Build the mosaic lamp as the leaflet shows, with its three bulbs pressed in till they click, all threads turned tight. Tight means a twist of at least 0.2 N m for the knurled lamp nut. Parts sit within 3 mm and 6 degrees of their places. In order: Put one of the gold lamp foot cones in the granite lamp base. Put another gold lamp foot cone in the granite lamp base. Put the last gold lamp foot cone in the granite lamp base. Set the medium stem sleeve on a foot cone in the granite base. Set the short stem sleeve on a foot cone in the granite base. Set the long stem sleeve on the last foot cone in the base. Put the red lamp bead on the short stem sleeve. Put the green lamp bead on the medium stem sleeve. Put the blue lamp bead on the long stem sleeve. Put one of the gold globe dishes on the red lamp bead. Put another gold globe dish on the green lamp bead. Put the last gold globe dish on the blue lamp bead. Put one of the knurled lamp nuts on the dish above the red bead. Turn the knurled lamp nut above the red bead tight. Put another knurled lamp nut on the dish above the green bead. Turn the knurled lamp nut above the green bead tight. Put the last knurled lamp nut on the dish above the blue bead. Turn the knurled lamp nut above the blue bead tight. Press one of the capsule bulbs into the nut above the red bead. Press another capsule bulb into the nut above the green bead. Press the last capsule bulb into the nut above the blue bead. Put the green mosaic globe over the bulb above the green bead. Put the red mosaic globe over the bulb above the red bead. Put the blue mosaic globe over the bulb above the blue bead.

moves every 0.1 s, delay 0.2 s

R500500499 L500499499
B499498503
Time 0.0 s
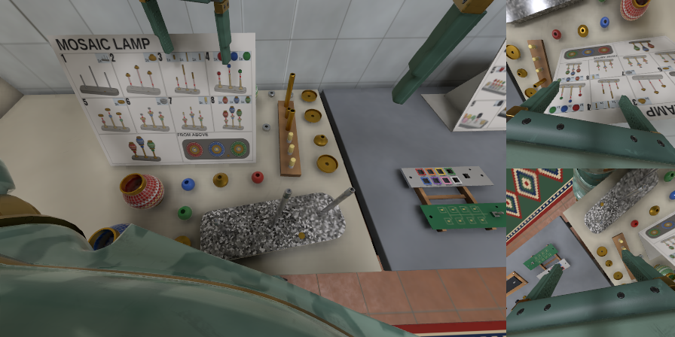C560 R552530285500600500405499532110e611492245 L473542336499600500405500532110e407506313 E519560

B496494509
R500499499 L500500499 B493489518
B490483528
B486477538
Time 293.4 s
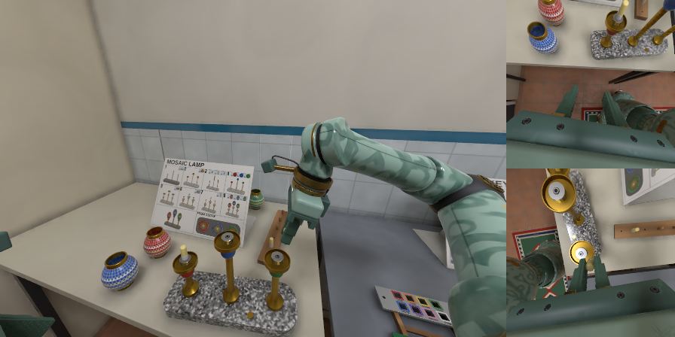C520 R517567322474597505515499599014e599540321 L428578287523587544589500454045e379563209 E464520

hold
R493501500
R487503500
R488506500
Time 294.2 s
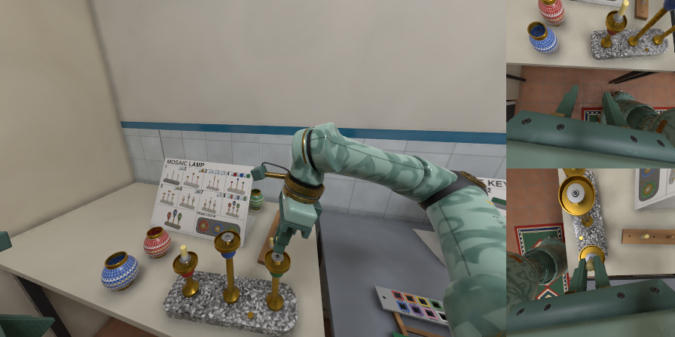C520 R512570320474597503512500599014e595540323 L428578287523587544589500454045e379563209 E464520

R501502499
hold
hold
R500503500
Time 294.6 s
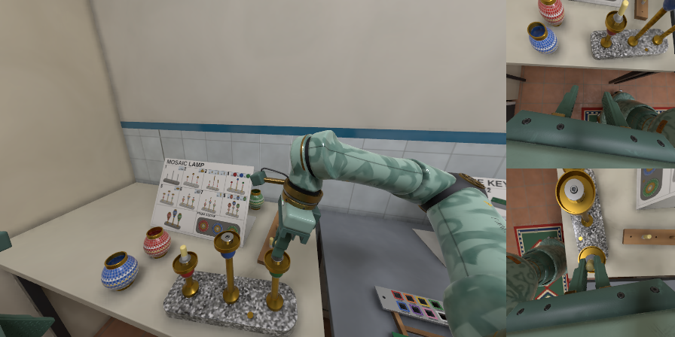C520 R512572320474597504513500599014e596541323 L428578287523587544589500454045e379563209 E464520

R500507500
R500509499
R500513499
hold
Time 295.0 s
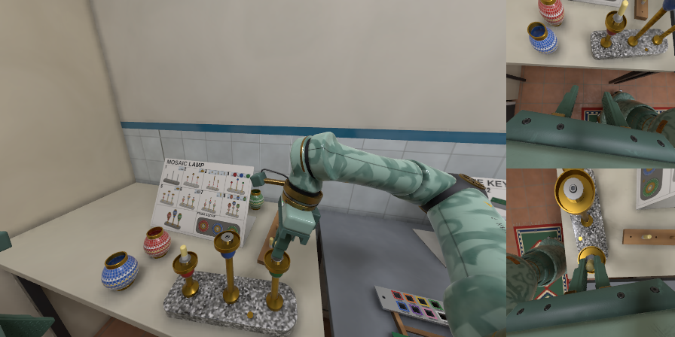C520 R512573321474596504513499599014e596542323 L428578287523587544589500454045e379564210 E464520

hold
hold
R501506499
R501503499
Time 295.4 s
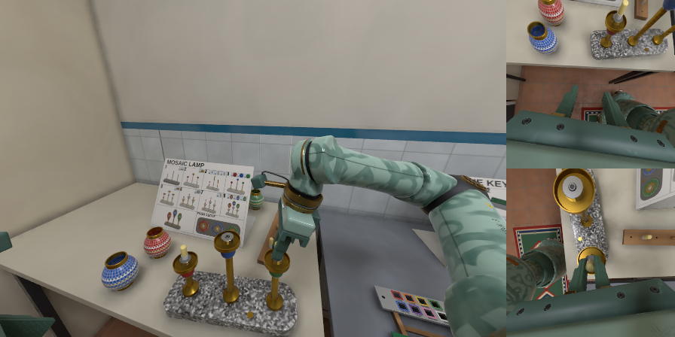C520 R512574321473596504513499599014e596542323 L428578287523587544589500454045e379564210 E464520

R500500499
R500497499
hold
hold
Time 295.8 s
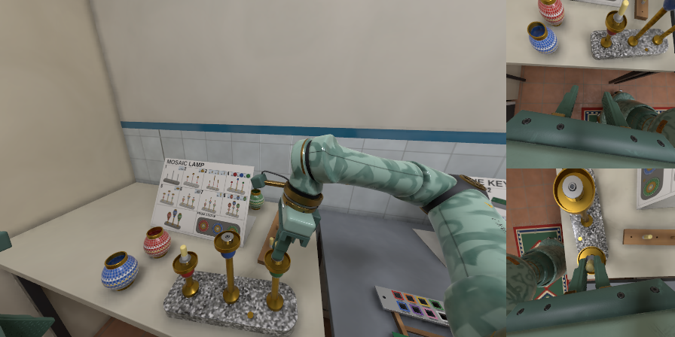C520 R512574320474597504513500599014e596542323 L428578287523587544589500454045e379563209 E464520

R501498499
R501499499500500500512
hold
hold
R500500500
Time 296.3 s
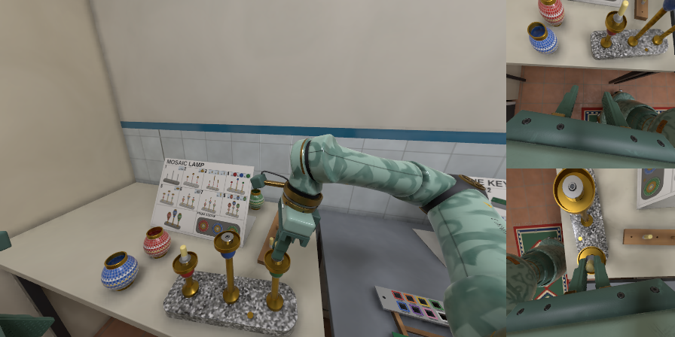C520 R512574320474596504513500599026e596542323 L428578287523587544589500454045e379563209 E464520

hold
hold
hold
R500488500e499492500 Le499500500
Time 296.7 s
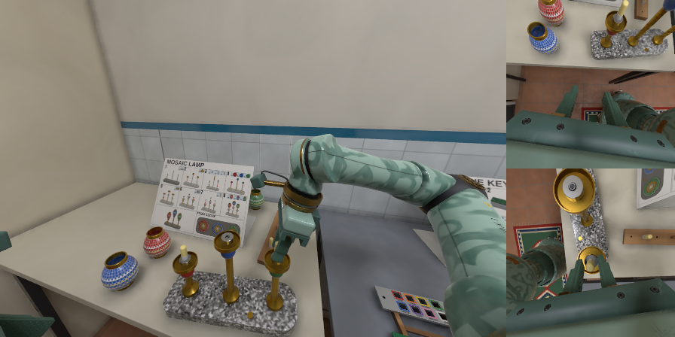C520 R512574320474597504513500599026e596542323 L428578287523587544589500454045e379563209 E464520

R500476501500501500508
R500469504500507502500
R499470511501515505500
R499483526503525508500
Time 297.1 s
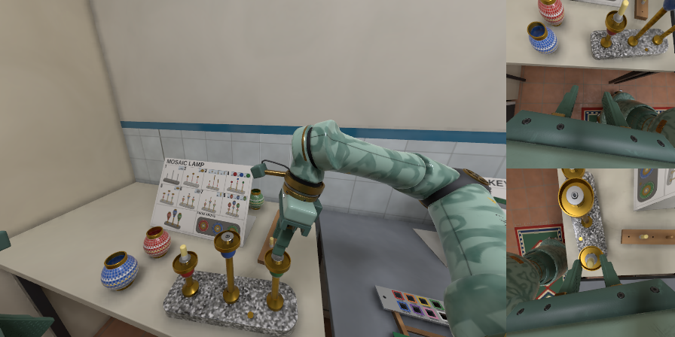C520 R512565321473596505517500599034e595537323 L428578287523587544589500454045e379563209 E464520

R499500540504532510500
R501518546505534510500
R503530545506533508500
R504537541506531506500
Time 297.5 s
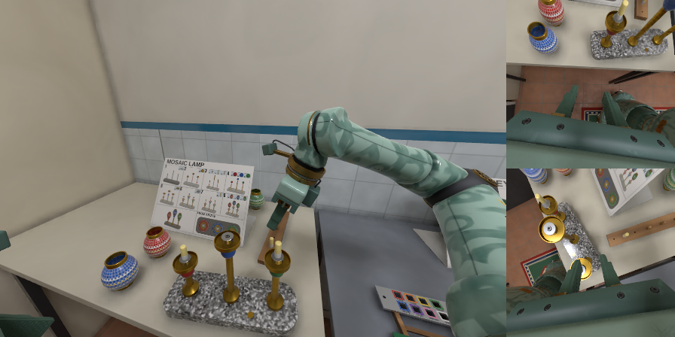C520 R512564336467592522556500583034e598540321 L428578287523587544589500454045e379563209 E464520

R505540539505529504500
R505541537504526502500
R505542535503525501500
R505542533503523501500
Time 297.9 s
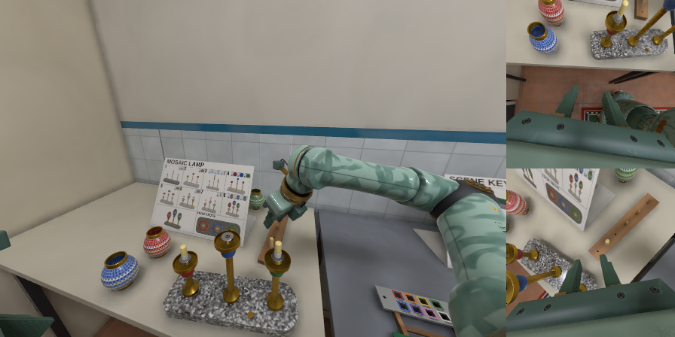C520 R514580353475588540585500552034e598545322 L428578287523587544589500454045e379563209 E464520

R505540530503521501500e489506508
R504532524502517500500
R503523518501512500500
R501513509501506500500
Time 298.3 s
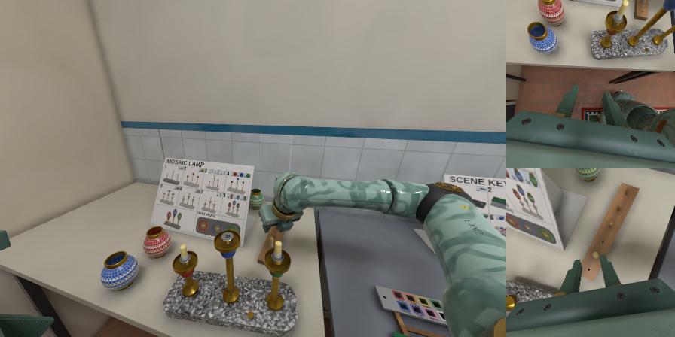C520 R515596366488587548597500524034e593548325 L428578287523587544589500454045e379563209 E464520

R501505503
hold
hold
R500508500
